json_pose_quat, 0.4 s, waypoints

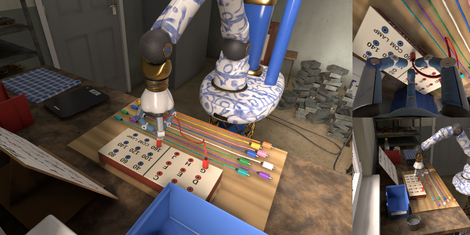R 549 -42 102, 0 0 -100, -25 97 0, 18, tips 0 -17 132, 15 9 133, -15 9 133. Base. Camera 968 264 521, -71 -41 -58, -52 85 3
{"arm": {"position": [0.549, -0.042, 0.102], "rotation": [0.002, -0.128, 0.992, -0.002], "gripper": 0.018, "thumb": [0.000, -0.017, 0.132], "index": [0.015, 0.009, 0.133], "middle": [-0.015, 0.009, 0.133]}, "base": [0.000, 0.000, 0.000]}

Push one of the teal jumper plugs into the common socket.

{"arm": {"position": [0.546, -0.112, 0.149], "rotation": [0.003, -0.122, 0.991, -0.050], "gripper": 0.019, "index": [0.015, 0.009, 0.132], "middle": [-0.015, 0.008, 0.132]}}
